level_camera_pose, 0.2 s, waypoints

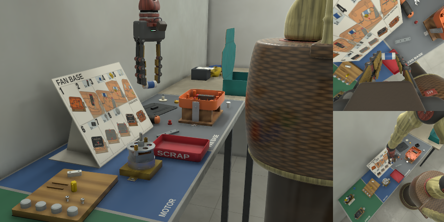R -55 191 1085, -1 100 -1, 84 1 54, 45. Base. Camera 414, 0 27 96, 100 0 0
R486548521499600499584501554045 B500500500

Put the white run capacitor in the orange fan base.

R494548533499600500579500562035
